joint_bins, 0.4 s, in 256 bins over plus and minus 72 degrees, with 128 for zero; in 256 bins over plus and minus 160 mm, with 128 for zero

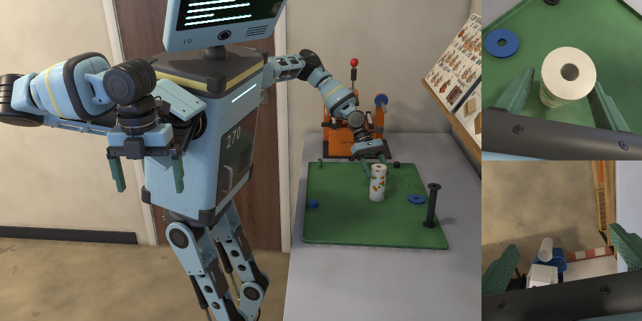R joints 71 138 -40 128 -54 98 -102, 126 -498 1234, 0 1 -100, 97 26 1, 110. L joints 93 75 -120 100 130 -16 120, 453 363 885, 48 -51 -71, -72 -70 1, 66. Torso joints 506. Base. Camera 617 -1095 1627, -40 81 -43, 91 41 -7

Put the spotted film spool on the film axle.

128 128 128 128 128 128 128 255 123 123 130 124 131 131 126 152 128 128 128 128
